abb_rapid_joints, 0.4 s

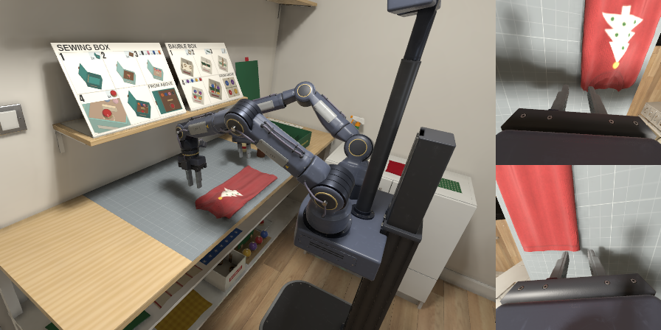R joints 2 60 12 59 -30 77 -71, 583 -172 77, -19 0 -98, 98 -2 -19, 36. L joints 1 59 4 58 -25 76 -79, 590 205 78, -18 1 -98, -98 2 18, 36. Torso joints 555. Base. Camera -66 980 684, 43 -79 -45, -85 -52 9
T_ROB_R: MoveAbsJ [1.9,60.0,12.3,59.5,-29.8,77.1,-70.5], vmax, fine, tool0;
T_ROB_R: g_MoveTo 36.5;
T_ROB_L: MoveAbsJ [1.1,59.1,4.4,58.1,-24.5,76.1,-79.1], vmax, fine, tool0;
T_ROB_L: g_MoveTo 36.1;
Set_torso [554.9];
Set_base [0.0,0.0,0.0];

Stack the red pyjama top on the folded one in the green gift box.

T_ROB_R: MoveAbsJ [1.5,51.1,12.2,72.5,-31.6,67.7,-66.5], vmax, fine, tool0;
T_ROB_R: g_MoveTo 40.5;
T_ROB_L: MoveAbsJ [0.5,49.9,4.4,71.2,-25.9,66.3,-76.0], vmax, fine, tool0;
T_ROB_L: g_MoveTo 40.1;
